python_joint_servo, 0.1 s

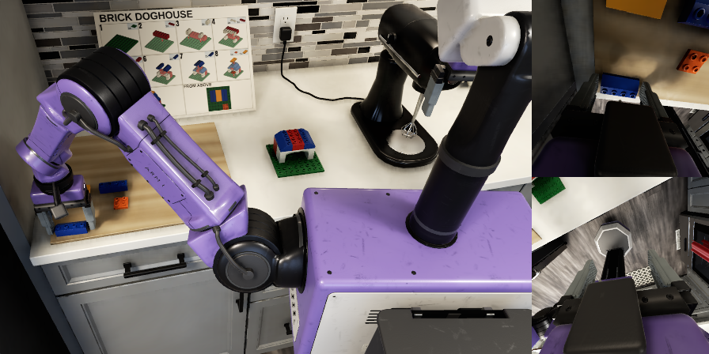R joints 170 35 48 110 4 -110 86, 361 -149 326, 0 0 -100, 0 -100 0, 94. L joints 161 36 -49 101 2 -47 -26, 313 618 26, -1 0 -100, 18 -98 0, 75. Torso joints 764. Base. Camera -325 270 795, 72 -7 -69, -4 -100 7
right.servo_j([2.959, 0.618, 0.838, 1.922, 0.078, -1.921, 1.497])
right.gripper.move(0.094)
left.servo_j([2.809, 0.621, -0.849, 1.756, 0.028, -0.829, -0.458])
left.gripper.move(0.075)
torso.move(0.764)
base.move(0.000, 0.000, 0.000)

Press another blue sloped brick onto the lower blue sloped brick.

left.servo_j([2.798, 0.619, -0.849, 1.755, 0.041, -0.821, -0.472])
